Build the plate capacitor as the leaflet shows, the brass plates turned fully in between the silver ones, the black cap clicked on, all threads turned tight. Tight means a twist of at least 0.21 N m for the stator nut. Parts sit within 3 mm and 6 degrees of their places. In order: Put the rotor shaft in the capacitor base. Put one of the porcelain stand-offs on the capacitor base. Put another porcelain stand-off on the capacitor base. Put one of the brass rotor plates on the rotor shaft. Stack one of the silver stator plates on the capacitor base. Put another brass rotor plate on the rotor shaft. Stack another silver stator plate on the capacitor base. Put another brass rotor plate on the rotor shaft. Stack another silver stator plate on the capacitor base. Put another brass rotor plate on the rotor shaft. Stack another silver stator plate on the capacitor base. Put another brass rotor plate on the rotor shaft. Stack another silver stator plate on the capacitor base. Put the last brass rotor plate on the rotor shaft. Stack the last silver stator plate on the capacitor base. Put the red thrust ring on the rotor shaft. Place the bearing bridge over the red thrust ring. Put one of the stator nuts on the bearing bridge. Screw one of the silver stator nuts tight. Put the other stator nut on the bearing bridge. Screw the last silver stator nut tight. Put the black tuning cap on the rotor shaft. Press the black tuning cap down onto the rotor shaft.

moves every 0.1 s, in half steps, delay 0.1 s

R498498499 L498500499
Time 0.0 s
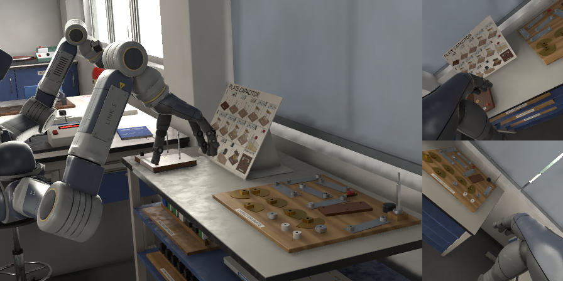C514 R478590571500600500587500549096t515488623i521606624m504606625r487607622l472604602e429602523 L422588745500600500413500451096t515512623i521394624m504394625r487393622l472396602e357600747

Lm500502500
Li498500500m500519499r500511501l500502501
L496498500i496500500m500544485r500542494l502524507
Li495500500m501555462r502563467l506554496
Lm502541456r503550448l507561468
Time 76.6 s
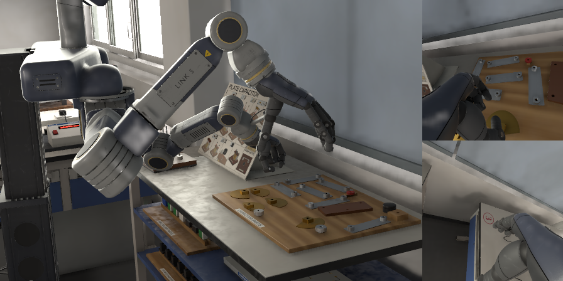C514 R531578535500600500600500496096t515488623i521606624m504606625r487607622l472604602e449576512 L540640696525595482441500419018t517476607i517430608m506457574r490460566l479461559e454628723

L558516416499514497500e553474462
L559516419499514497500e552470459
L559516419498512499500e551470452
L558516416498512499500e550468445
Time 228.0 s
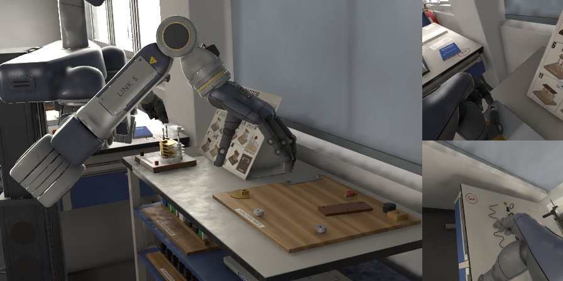C514 R511578509500600500597500476096t515488623i521606624m504606625r487607622l472604602e427576502 L450632846538592502500502400005t518468607i518440608m506455563r490457556l478458551e421613746

L496504498
L498508499
L498512499
L498512499
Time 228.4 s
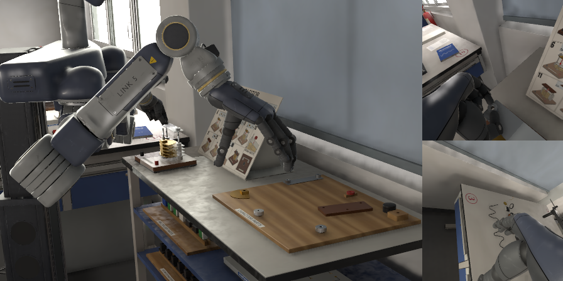C514 R511578509500600500597500476096t515488623i521606624m504606625r487607622l472604602e427576502 L449634846540592502498503400005t518468607i518440608m506455563r490457556l478458551e420614745

hold
hold
hold
L498510499
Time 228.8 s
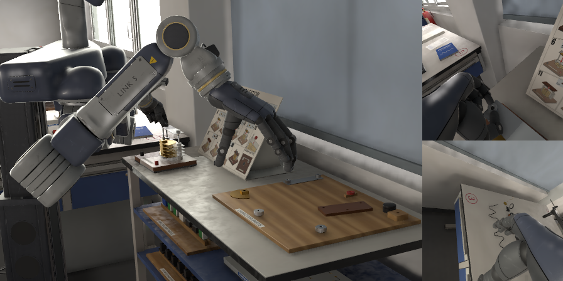C514 R511578509500600500597500476096t515488623i521606624m504606625r487607622l472604602e427576502 L449635846540592502498503400005t518468607i518440608m506455563r490457556l478458551e420614745

L496522498498500499500
L499534497496500498500t499494497
L499536497
L499534497498500499500
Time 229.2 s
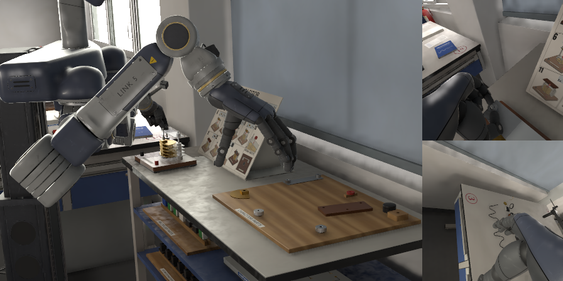C514 R511578509500600500597500476096t515488623i521606624m504606625r487607622l472604602e427576502 L449640846540592501498502400005t518468607i518440608m506455563r490457556l478458551e421615744

L499524497
L499512497
hold
hold
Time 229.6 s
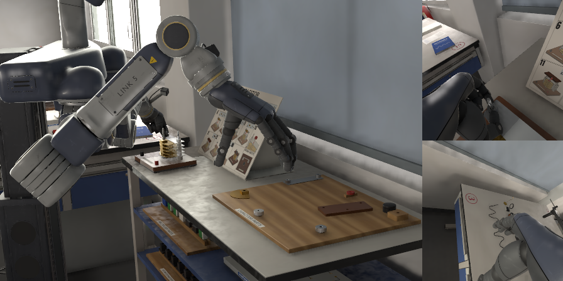C514 R511578509500600500597500476096t515488623i521606624m504606625r487607622l472604602e427576502 L449645846540591500498501400005t518468607i518440608m506455563r490457556l478458551e421616744

hold
Lt500497499i501505498
Lt501500500i500501500
Lt500502500i500499500
Lt500503500i500497500
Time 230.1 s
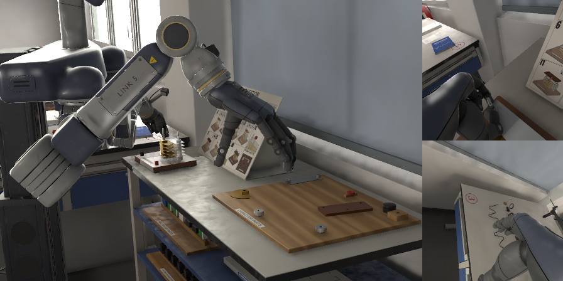C514 R511578509500600500597500476096t515488623i521606624m504606625r487607622l472604602e427576502 L449645846540591500498501400005t518468607i518440608m506455563r490457556l478458551e421617744

Lt500505501i500496499
Lt499507500i499491499m500501503r500501502l500501501
Lt499506501m500500506r500504504l501502505
Lt499504499m500500506r500501505l500501503
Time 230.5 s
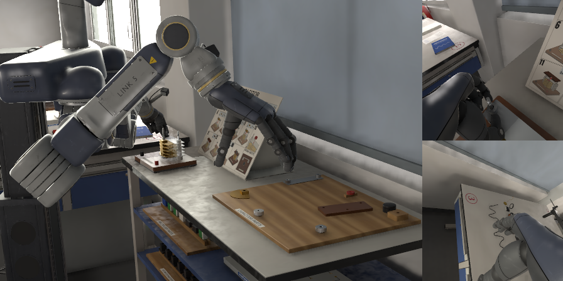C514 R511578509500600500597500476096t515488623i521606624m504606625r487607622l472604602e427576502 L450645845540591500498501400015t518475607i517432608m506456564r490458557l478458552e421617744

Lm500500506r500501503l501502505
Lt500500499m500501505r500499504l500500503
Lm500501504
Lr500499503l500500502
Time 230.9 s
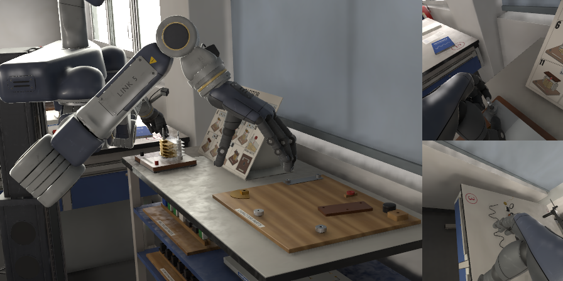C514 R511578509500600500597500476096t515488623i521606624m504606625r487607622l472604602e427576502 L449645845540591500498501400019t517477606i517429607m506457572r490459562l478460557e421617744

L498482499r500500502
L498454499e490486509
L501432492m500499501r500501501l501500501
L511422474r500501501
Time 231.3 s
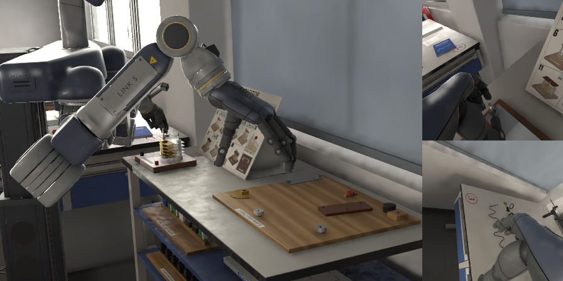C514 R511578509500600500597500476096t515488623i521606624m504606625r487607622l472604602e427576502 L450639845540592500498501400019t517477606i517429607m506457574r490459565l478460559e420615744

L518434464500508500500l501501501
L520464463500522500500r500500501
L521488461500532500500
L523496458500536500500
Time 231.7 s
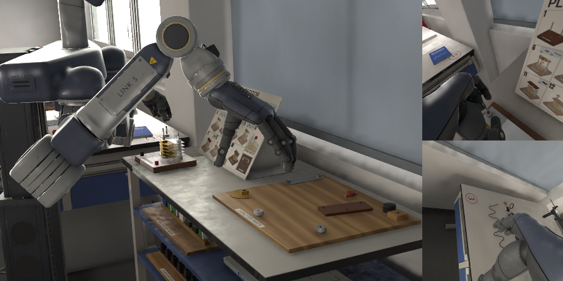C514 R511578509500600500597500476096t515488623i521606624m504606625r487607622l472604602e427576502 L454628838540592497488502401019t517477606i517429607m506456574r490460566l479461560e420615744

L527500453500538500500
L530502445499538502500
L535502439499536502500
L536502437498536499500
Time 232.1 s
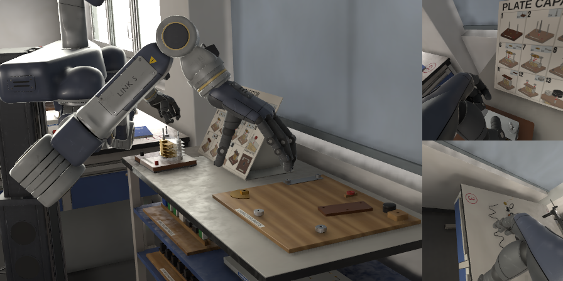C514 R511578509500600500597500476096t515488623i521606624m504606625r487607622l472604602e427576502 L460628826536592486461501408019t517477606i517429607m506456574r490460566l479461560e420617743

L536504437498538499500
L535504439500538500500
L535504439500536500500e501510492
L535504439500536500500
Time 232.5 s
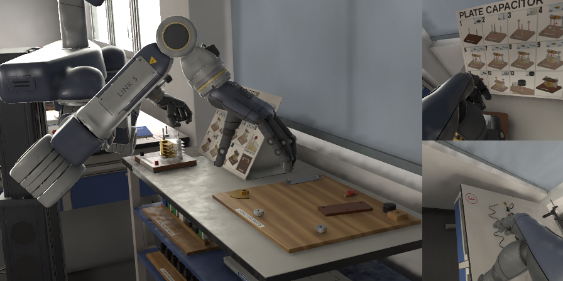C514 R511578509500600500597500476096t515488623i521606624m504606625r487607622l472604602e427576502 L468629812530592477437501422019t517477606i517429607m506456574r490460566l479461560e421621740

L535504439500536500500
L535504439500536500500
L535504439500536500500
L535506439500538500500
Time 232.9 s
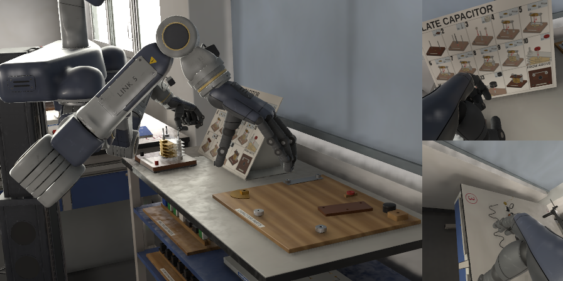C514 R511578509500600500597500476096t515488623i521606624m504606625r487607622l472604602e427576502 L476631798522593470418501442019t517477606i517429607m506456574r490460566l479461560e423623738

L535506439500538500500
L535506439500536500500
L535506439500536500500
L535506439500536500500
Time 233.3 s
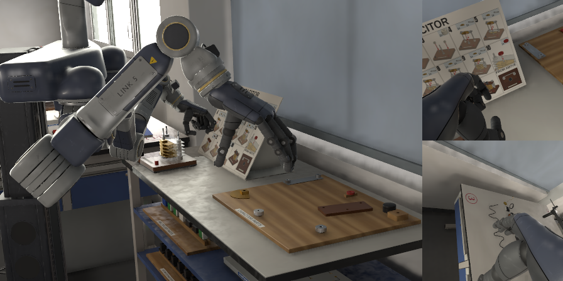C514 R511578509500600500597500476096t515488623i521606624m504606625r487607622l472604602e427576502 L484632785513593466405501467019t517477606i517429607m506456574r490460566l479461560e426625737

L536506437500536500500e512504497
L536508437500536500500
L535508439502536501500
L535508439502536501500
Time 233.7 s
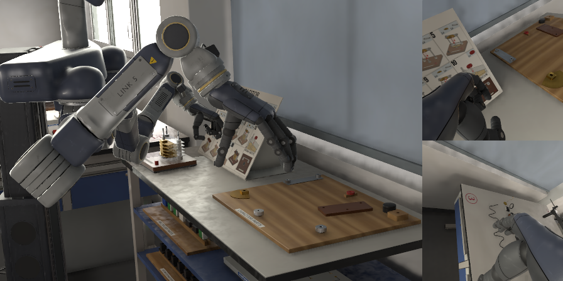C514 R511578509500600500597500476096t515488623i521606624m504606625r487607622l472604602e427576502 L492634771502593464400500495019t517477606i517429607m506456574r490460566l479461560e429627736

L535508439500536500500e507498503
L535510439501536498500e495490511
L535510439501536498500e500490511
L535510439501536498500e507488509
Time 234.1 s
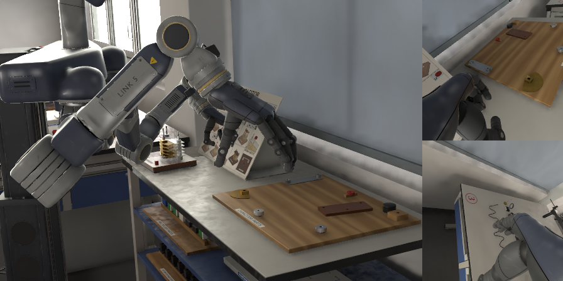C514 R511578509500600500597500476096t515488623i521606624m504606625r487607622l472604602e427576502 L500636757492594466403500523019t517477606i517429607m506456574r490460566l479461560e431626736

L535510439500536500500e515488511
L536512437500534500500e526492505
L536514437501534498500e533496499
L536512437501536498500
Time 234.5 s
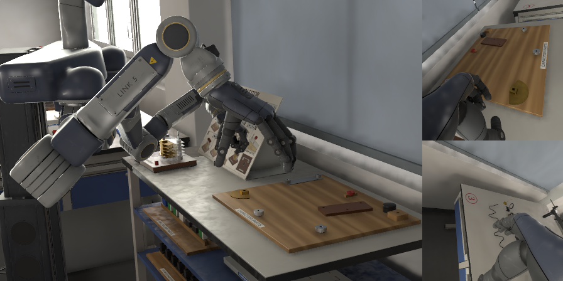C514 R511578509500600500597500476096t515488623i521606624m504606625r487607622l472604602e427576502 L507639743483594470412500548019t517477606i517429607m506456574r490460566l479461560e435624738

L535512439501536498500
L535514439501536498500
L536514437500536500500
L536514437500536500500
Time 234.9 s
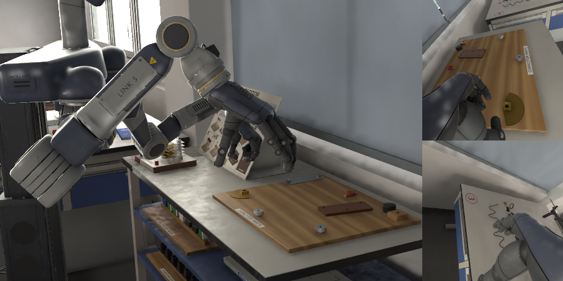C514 R511578509500600500597500476096t515488623i521606624m504606625r487607622l472604602e427576502 L515642730477594477429500571019t517477606i517429607m506456574r490460566l479461560e444623737

L535516439499536497500
L533516438499536497500
L533514438501536498500
L532512442501534498500e553478488
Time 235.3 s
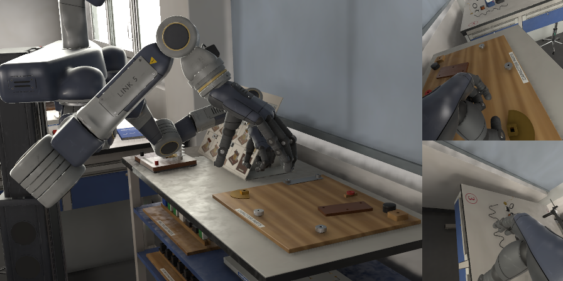C514 R511578509500600500597500476096t515488623i521606624m504606625r487607622l472604602e427576502 L523646716471594484451500587019t517477606i517429607m506456574r490460566l479461560e455620735

L529512449501534498500
L522512459501536498500
L519514462499534497500
L522516459499526497500
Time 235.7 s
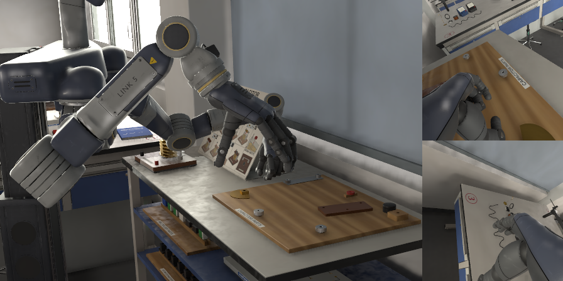C514 R511578509500600500597500476096t515488623i521606624m504606625r487607622l472604602e427576502 L529649706469595493477500597019t517477606i517429607m506456574r490460566l479461560e467615731

L522526459501518498500
L519540467
L512536477
hold
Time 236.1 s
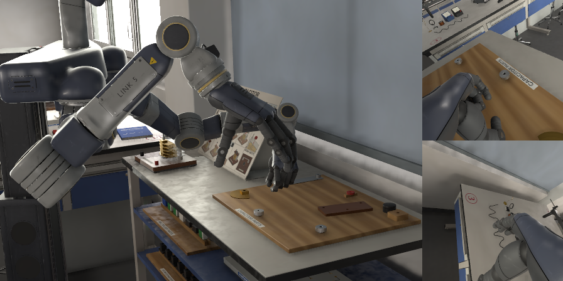C514 R511578509500600500597500476096t515488623i521606624m504606625r487607622l472604602e427576502 L534656698469595496488500599019t517477606i517429607m506456574r490460566l479461560e474614725

L498502499
hold
hold
hold
hold
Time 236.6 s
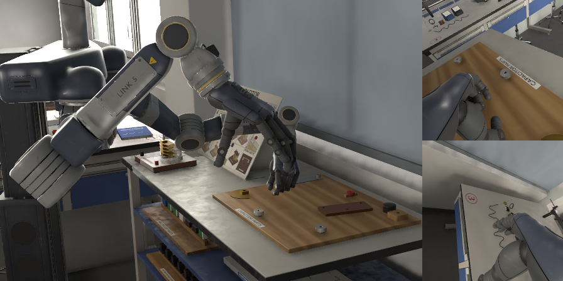C514 R511578509500600500597500476096t515488623i521606624m504606625r487607622l472604602e427576502 L534657697469595496487500599019t517477606i517429607m506456574r490460566l479461560e475614724

L497500503
hold
hold
hold
B500500505
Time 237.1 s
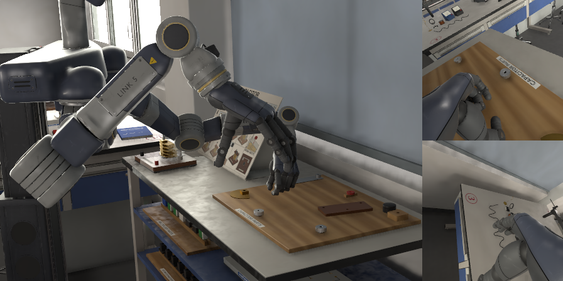C514 R511578509500600500597500476096t515488623i521606624m504606625r487607622l472604602e427576502 L534657697469595496487500599019t517477606i517429607m506456574r490460566l479461560e475615725

B499502519
B499503536
B499504549
B499505553
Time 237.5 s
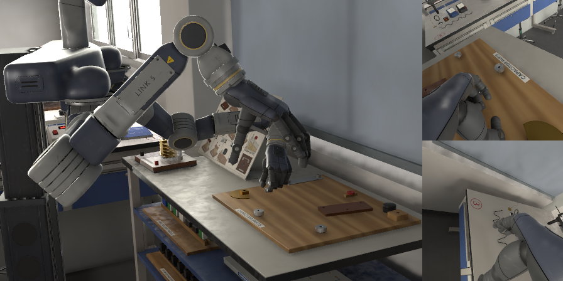C514 R520578517500600500599500483096t515488623i521606624m504606625r487607622l472604602e434576504 L528657707470595494480500598019t517477606i517429607m506456574r490460566l479461560e469615729

B499505547
B499503532
hold
hold
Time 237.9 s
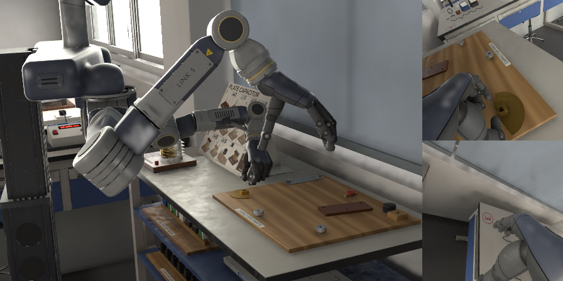C514 R532578534500600500600500496096t515488623i521606624m504606625r487607622l472604602e450576510 L517657724471595490468500595019t517477606i517429607m506456574r490460566l479461560e454615738

hold
hold
hold
hold
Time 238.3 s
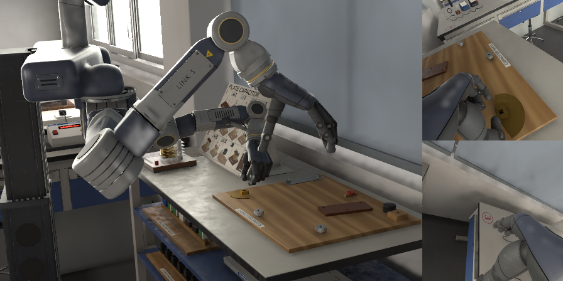C514 R532578533500600500600500495096t515488623i521606624m504606625r487607622l472604602e450576510 L518657722471595490468500595019t517477606i517429607m506456574r490460566l479461560e454615738

hold
hold
L496500498
L489512495
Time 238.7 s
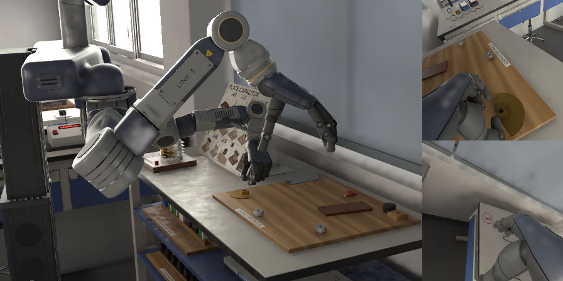C514 R532578533500600500600500495096t515488623i521606624m504606625r487607622l472604602e450576510 L518657723471595490468500595019t517477606i517429607m506456574r490460566l479461560e454615738

L481526494
L483534495
L490534498
L496520500
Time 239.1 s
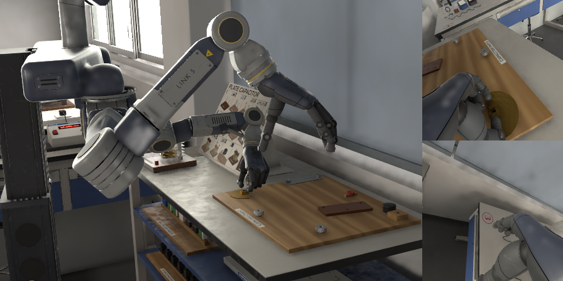C514 R532578533500600500600500495096t515488623i521606624m504606625r487607622l472604602e450576510 L515663722471595490468500595019t517477606i517429607m506456574r490460566l479461560e451618737

hold
hold
hold
Lt500495500i500505500
hold
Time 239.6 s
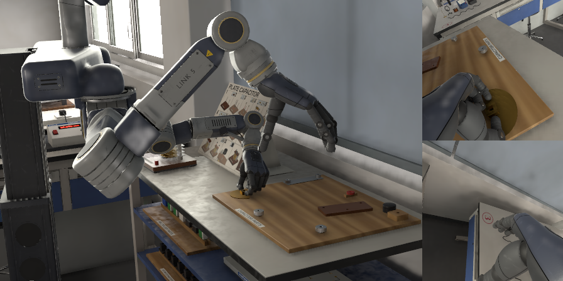C514 R532578533500600500600500495096t515488623i521606624m504606625r487607622l472604602e450576510 L515665722471595490468500595019t517477606i517429607m506456574r490460566l479461560e451619736

hold
Li500505500
Lt500499500
Lt500498500i500505500
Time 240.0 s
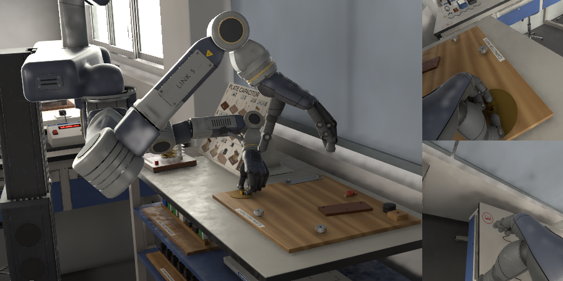C514 R532578533500600500600500495096t515488623i521606624m504606625r487607622l472604602e450576510 L515665722471595490468500595011t517472606i518436608m506456574r490460566l479461560e451619736

Lt500499500i500501500
Lt500499499i500503499m500500499r500500499l500500499
Lt501496498i501505497m500500497r500500497l500500498
Lt501494497i502507496l501500497
Lm500500497r500500497
Lt500493497i501509496m500500497r500500497l501499497
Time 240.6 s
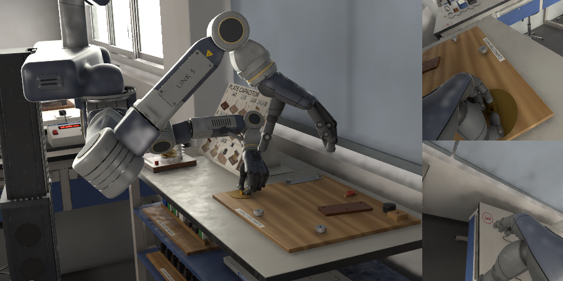C514 R532578533500600500600500495096t515488623i521606624m504606625r487607622l472604602e450576510 L515665722471595490468500595009t518471606i518437608m506456572r490460564l479461558e451619736

Lm500500497r500500497
Lm500500497r500500497l500500498
Lt500493497m500500497r500500497l500500498
L497484501
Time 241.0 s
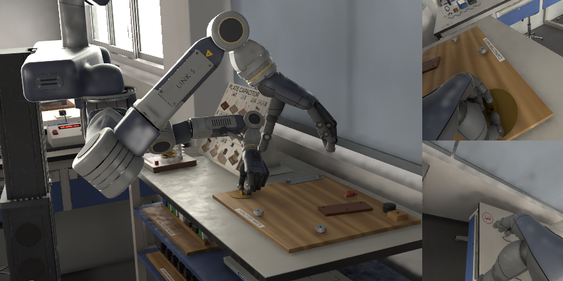C514 R532578533500600500600500495096t515488623i521606624m504606625r487607622l472604602e450576510 L515665722471595490468500595008t518470606i518437608m507456568r490460560l479460555e451619736

L497456501m500500497r500499497l500499498
L490434513500498500500
L478430532500494500500m500500497l500499498
L472446540500484500500
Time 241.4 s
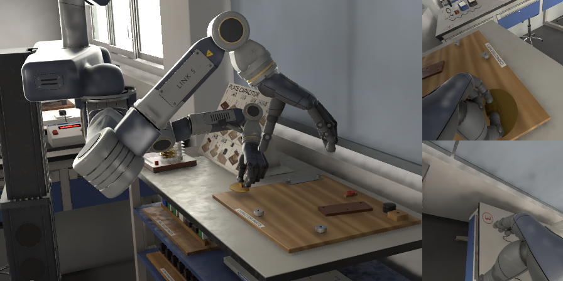C514 R532578533500600500600500495096t515488623i521606624m504606625r487607622l472604602e450576510 L514657723471595490468500595008t518470607i518437608m507456565r490459557l479460552e450617738

L477468534500472500500m500499498r499499499l500499499e462504518
L482482527500466500500
L482486527500464500500
L478486530500462500500r500498500
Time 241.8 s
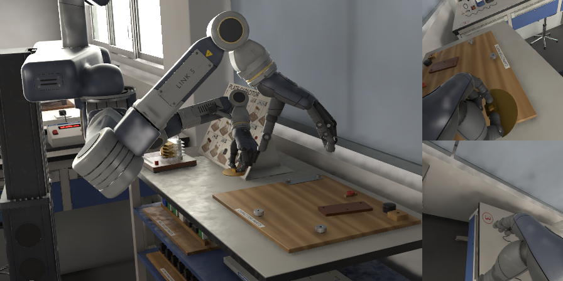C514 R531578533500600500600500495096t515488623i521606624m504606625r487607622l472604602e450576510 L510648730473595485451500587009t518470607i518437608m507455562r490458556l478459551e443618742

L474484535500462500500
L472484540498464499500
L471484542498464499500
L471484542500462500500
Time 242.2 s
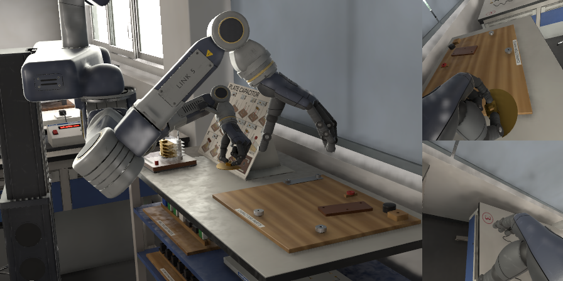C514 R532578533500600500600500495096t515488623i521606624m504606625r487607622l472604602e450576510 L505645737479595478428500570009t518470607i518437608m507455562r490457556l478459551e433622742

L471484542500462500500
L470484544499464502500
L471484542499464502500e463506499
L469484541502464501500
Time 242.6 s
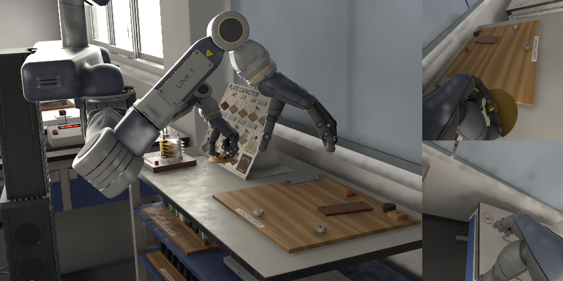C514 R532578533500600500600500495096t515488623i521606624m504606625r487607622l472604602e450576510 L499642746486595472412500547009t518470607i518437608m507455562r490457556l478459551e425625741

L469486541502464501500
L471486542500464500500
L471486542500464500500
L469486541500464500500
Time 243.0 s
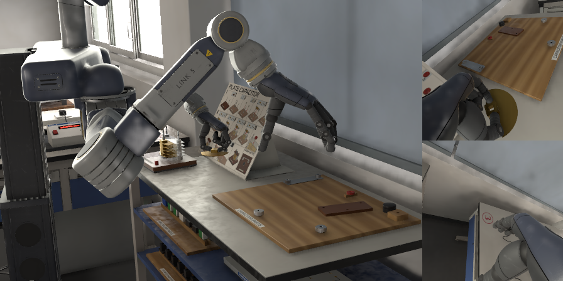C514 R531578533500600500600500495096t515488623i521606624m504606625r487607622l472604602e450576510 L494639756494595470402500520009t518470607i518437608m507455562r490457556l478459551e417627740

L469486541500462500500
L470486544500462500500
L469488541500464500500
L469488541500464500500
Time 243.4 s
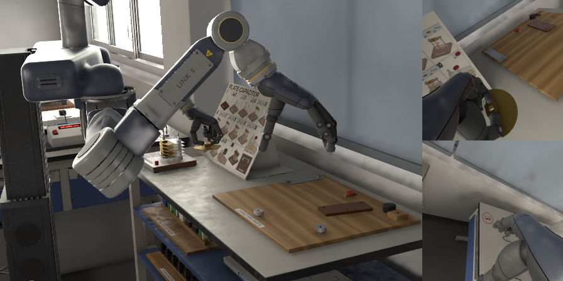C514 R532578533500600500600500495096t515488623i521606624m504606625r487607622l472604602e450576510 L488636765503595469400500492009t518470607i518437608m507455562r490457556l478459551e413629738

L471488542500464500500e479502493
L471488542500462500500e481502494
L470488539502462501500e485504494
L470488539500464500500e487504494
